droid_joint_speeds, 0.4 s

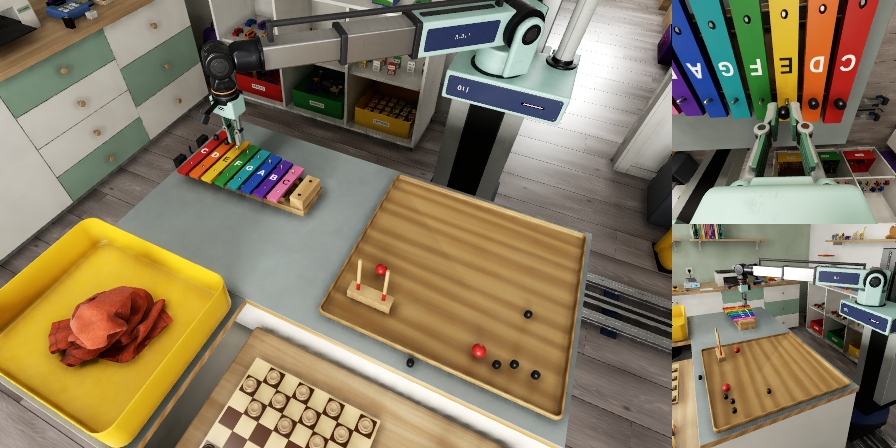R joints 45 91 175 175 0 -92 136, 620 -574 89, 0 0 -100, -3 -100 0, 13. Torso joints 607. Camera 1326 92 812, -58 -29 -76, -45 89 0

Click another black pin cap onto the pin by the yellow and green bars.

[0.00, -0.01, 0.000, 0.000, 0.00, 0.01, 0.00, 1.00, 0.000]
